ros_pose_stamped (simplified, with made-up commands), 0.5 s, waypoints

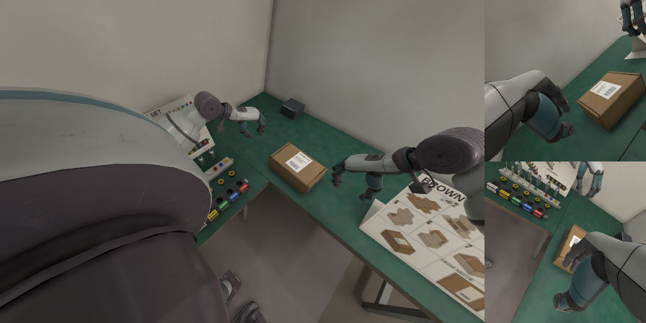R 552 9 1028, 0 -21 -98, 5 98 -21, 62, tips 21 16 153, 30 99 155, 6 99 154. L 513 426 1011, 31 -12 -94, -88 34 -34, 22, tips 21 -37 153, 30 -79 154, 6 -79 154. Base. Camera 111 55 1514, 40 46 -80, 75 -66 0
right_pose: {position: {x: 0.5523, y: 0.0090, z: 1.0281}, orientation: {x: 0.027, y: 0.994, z: -0.103, w: 0.001}}
right_gripper: {position: 0.0622}
right_thumb: {thumb_x: 0.0213, thumb_y: 0.0164, thumb_z: 0.1531}
right_index: {index_x: 0.0302, index_y: 0.0989, index_z: 0.1546}
right_middle: {middle_x: 0.0055, middle_y: 0.0991, middle_z: 0.1545}
left_pose: {position: {x: 0.5128, y: 0.4263, z: 1.0113}, orientation: {x: -0.556, y: 0.813, z: -0.141, w: 0.096}}
left_gripper: {position: 0.0219}
left_thumb: {thumb_x: 0.0215, thumb_y: -0.0368, thumb_z: 0.1529}
left_index: {index_x: 0.0301, index_y: -0.0791, index_z: 0.1543}
left_middle: {middle_x: 0.0056, middle_y: -0.0790, middle_z: 0.1542}
base: {forward: 0.0000, left: 0.0000, turn_left: 0.000}

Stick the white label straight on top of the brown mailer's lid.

right_pose: {position: {x: 0.5507, y: -0.0018, z: 1.0312}, orientation: {x: 0.027, y: 0.994, z: -0.106, w: -0.004}}
right_gripper: {position: 0.0624}
right_thumb: {thumb_x: 0.0215, thumb_y: 0.0164, thumb_z: 0.1531}
right_index: {index_x: 0.0302, index_y: 0.0987, index_z: 0.1546}
right_middle: {middle_x: 0.0055, middle_y: 0.0992, middle_z: 0.1545}
left_pose: {position: {x: 0.5128, y: 0.4266, z: 1.0105}, orientation: {x: -0.557, y: 0.813, z: -0.140, w: 0.095}}
left_gripper: {position: 0.0217}
left_thumb: {thumb_x: 0.0214, thumb_y: -0.0370, thumb_z: 0.1529}
left_index: {index_x: 0.0300, index_y: -0.0784, index_z: 0.1544}
left_middle: {middle_x: 0.0057, middle_y: -0.0782, middle_z: 0.1543}
base: {forward: -0.0001, left: 0.0000, turn_left: 0.000}
